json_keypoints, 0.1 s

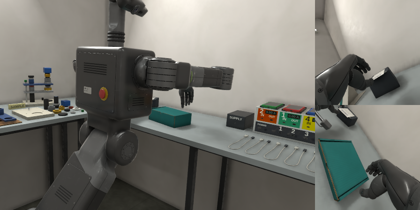R 556 62 128, 3 -5 -100, 88 47 1, 56, tips 15 11 124, 21 83 126, 4 82 126, -12 83 121, -28 85 109. L 660 477 105, 78 41 -47, -42 -22 -88, 25, tips 15 -27 125, 21 -67 125, 4 -67 126, -13 -67 122, -28 -69 109. Base. Camera -603 -760 395, 74 65 -19, 67 -74 5
{"right": {"points": [551.7, 68.2, 247.7, 522.2, 43.8, 127.8, 589.5, 79.7, 128.2], "thumb": [14.6, 11.1, 124.5], "index": [20.7, 82.7, 125.7], "middle": [4.3, 82.0, 125.7], "ring": [-12.5, 82.7, 121.5], "little": [-27.7, 84.6, 109.2]}, "left": {"points": [566.7, 427.7, 161.3, 651.1, 472.0, 85.0, 669.8, 481.8, 124.6], "thumb": [15.0, -27.0, 124.7], "index": [21.1, -67.0, 125.2], "middle": [4.3, -66.7, 125.5], "ring": [-12.8, -67.2, 121.8], "little": [-27.6, -69.4, 109.3]}, "base": [0.0, 0.0, 0.000]}

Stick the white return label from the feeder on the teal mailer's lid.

{"right": {"points": [552.0, 68.2, 247.4, 522.5, 43.8, 127.5, 589.7, 79.6, 127.9], "thumb": [14.9, 11.5, 124.5], "middle": [4.3, 81.9, 125.8], "ring": [-12.0, 83.3, 121.4], "little": [-28.0, 84.7, 109.1]}, "left": {"points": [578.9, 432.9, 140.6, 663.3, 477.1, 64.1, 682.2, 487.0, 104.1], "thumb": [15.1, -27.0, 124.7], "index": [21.1, -67.1, 125.2], "ring": [-12.8, -67.9, 121.8], "little": [-27.5, -69.7, 109.2]}}
